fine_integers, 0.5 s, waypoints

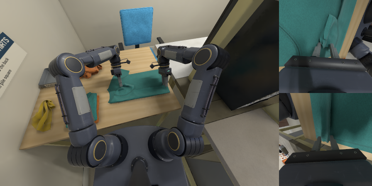R 445 -231 32, -57 -9 -82, 81 14 -57, 30. L 472 96 34, -57 -10 -82, -81 -14 57, 30. Base. Head -5 58. Camera 42 -6 585, 53 -5 -85, -9 -100 0
44533,-23087,3244,-17164,-20462,6392,2987,47176,9592,3440,20107,-16864,-5356,3026,0,0,0,-858,10130

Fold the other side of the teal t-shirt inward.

48066,-22482,6681,-17155,-20472,6387,3380,50700,10134,6861,20113,-16863,-5357,3419,-1,9,1,-860,10129
